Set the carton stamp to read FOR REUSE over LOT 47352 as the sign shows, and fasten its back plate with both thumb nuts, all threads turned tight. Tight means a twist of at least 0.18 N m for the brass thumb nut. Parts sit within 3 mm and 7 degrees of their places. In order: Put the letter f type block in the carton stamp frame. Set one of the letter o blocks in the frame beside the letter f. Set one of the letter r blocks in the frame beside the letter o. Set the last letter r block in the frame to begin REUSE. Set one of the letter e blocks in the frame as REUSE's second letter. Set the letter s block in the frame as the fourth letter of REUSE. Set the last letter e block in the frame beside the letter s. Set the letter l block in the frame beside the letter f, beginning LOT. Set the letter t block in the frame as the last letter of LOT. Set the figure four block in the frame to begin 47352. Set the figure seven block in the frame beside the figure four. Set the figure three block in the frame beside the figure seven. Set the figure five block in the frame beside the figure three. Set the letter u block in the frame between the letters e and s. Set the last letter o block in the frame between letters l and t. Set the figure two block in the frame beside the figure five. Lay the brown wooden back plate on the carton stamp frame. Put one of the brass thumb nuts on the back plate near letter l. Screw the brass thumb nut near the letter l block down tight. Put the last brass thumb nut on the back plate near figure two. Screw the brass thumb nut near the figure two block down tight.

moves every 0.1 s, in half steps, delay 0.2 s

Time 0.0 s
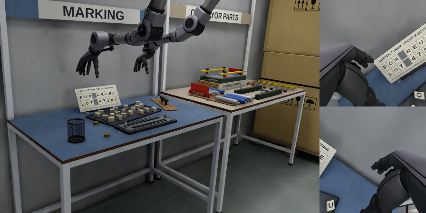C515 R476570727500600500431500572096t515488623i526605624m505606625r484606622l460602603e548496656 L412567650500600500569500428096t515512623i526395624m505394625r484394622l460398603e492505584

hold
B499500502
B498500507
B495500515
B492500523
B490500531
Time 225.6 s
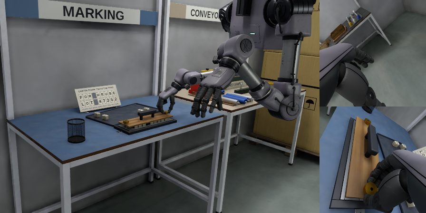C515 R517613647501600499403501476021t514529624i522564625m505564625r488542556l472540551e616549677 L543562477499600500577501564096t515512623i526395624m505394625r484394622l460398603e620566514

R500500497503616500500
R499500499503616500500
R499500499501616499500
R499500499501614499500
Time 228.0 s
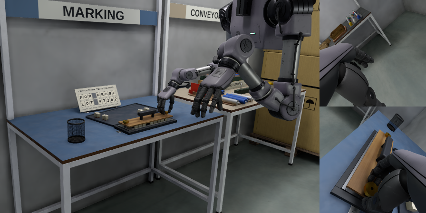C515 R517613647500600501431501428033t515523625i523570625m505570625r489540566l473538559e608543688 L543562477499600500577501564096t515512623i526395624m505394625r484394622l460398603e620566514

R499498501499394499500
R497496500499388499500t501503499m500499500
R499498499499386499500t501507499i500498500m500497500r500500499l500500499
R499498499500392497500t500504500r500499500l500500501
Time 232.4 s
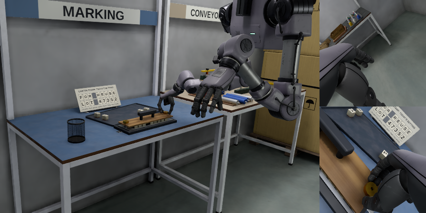C515 R517614647500600500407500536032t515524624i523571625m505571625r488541559l472540553e619560646 L543562477500600500577501564096t515512623i526395624m505394625r484394622l460398603e620566514

R501500501497388500500t500499500r500499505l500499504
R500500503497392500500l500499504
R497498503497398500500l500499502
R499498501499404499500
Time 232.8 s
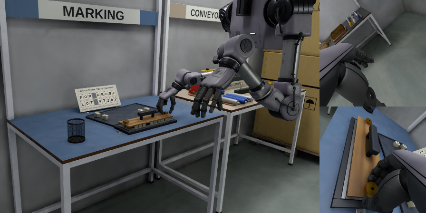C515 R517614647500600501410501456033t515523624i523571625m505571625r489540565l473538558e616549676 L543562477500600500577501564096t515512623i526395624m505394625r484394622l460398603e620566514

R500498500499406499500
R499498501499404499500
R499498501499396499500
R497498500499390499500
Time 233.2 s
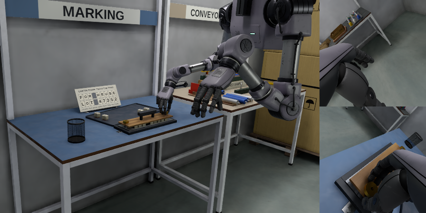C515 R517614647500600501460501408033t515523624i523571625m505571625r489540566l473538559e600539694 L543562477499600500577501564096t515512623i526395624m505394625r484394622l460398603e620566514

R497498500499386499500t500505499i500497499m500498499r500500499
R499498499499390499500t500501500i500499500m500499500r500500501
R499498499500406497500t500503500i500496500m500496500
R500498500502430496500t500505501i500496501m500493501r500500501
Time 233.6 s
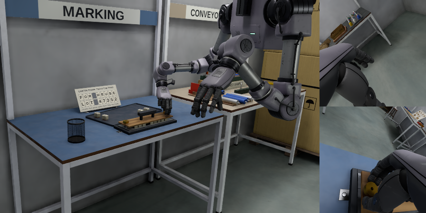C515 R517613648499600500537500407030t515525624i522569625m505570625r489540565l473538559e583547686 L543562477499600499577501564096t515512623i526395624m505394625r484394622l460398603e620566514

R499498499503466497500t500503500m500496500
R499500501501492499500t500498500i500495500m500495500
Rt500504499i500497499m500498499r500500499
Rt501513497i500494498m500494498r500500497l500500498
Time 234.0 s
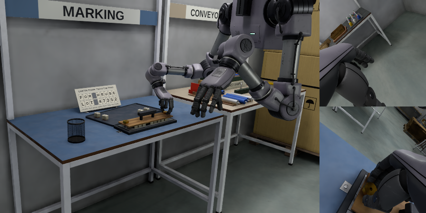C515 R517613647500600500570500429024t515527624i522566626m505566625r489540567l473538559e575555673 L543562477499600499577501564096t515512623i526395624m505394625r484394622l460398603e620566514

R499500501500518500500t502521494i499492497m500492496
R500500500500548500500t502520494i499491497m500491496r500500497l500500497
R501500501500578500500m500490496r500500497
R503500500500600500500t501519494i499491497r500500497l500500498
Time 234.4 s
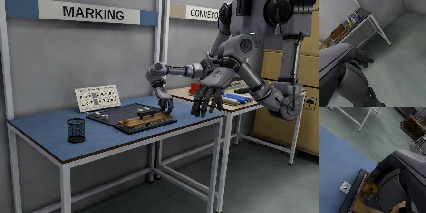C515 R516613647500600500563500422021t516529624i522564625m505564625r489540564l473538558e575554674 L543562477499600500577501564096t515512623i526395624m505394625r484394622l460398603e620566514

R503500500500610500500r500500497l500500498
R503500500499612501500r500500497l500500498
R503500500500606503500
R503500500500598503500r500501497l500501498
